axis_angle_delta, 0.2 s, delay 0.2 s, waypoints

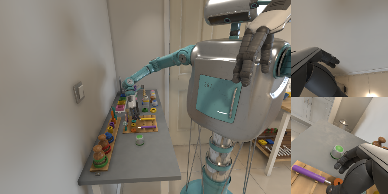R 321 -393 102, -25 12 -96, 66 75 -8, 38, tips 15 20 124, 24 73 125, 7 73 126. L 396 231 492, 0 0 -100, -100 0 0, 96, tips 15 12 123, 21 -106 124, 4 -106 125. Base. Camera 751 355 570, -52 -77 -37, -82 57 -5

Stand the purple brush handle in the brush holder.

right position: -2.3 3.0 -1.3; rotation: 0.74 0.60 0.31 16.9; thumb: 0.0 0.0 0.0; index: 0.0 0.0 0.1; middle: 0.0 0.0 0.0
left position: 0.0 0.0 0.0
base: 0.0 0.1 0.1
